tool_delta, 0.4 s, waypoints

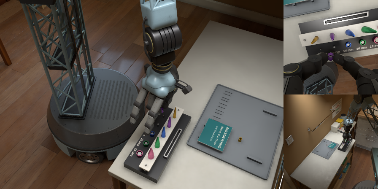R 62 757 614, 4 100 -3, -67 0 -74, 9, tips 0 -18 175, 30 106 171, 0 15 178, -30 106 170. Base. Camera 881, 0 75 66, 100 0 0

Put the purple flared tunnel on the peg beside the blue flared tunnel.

R496512546500496502491t500502500i500500500m500497499r500500500 B500500500
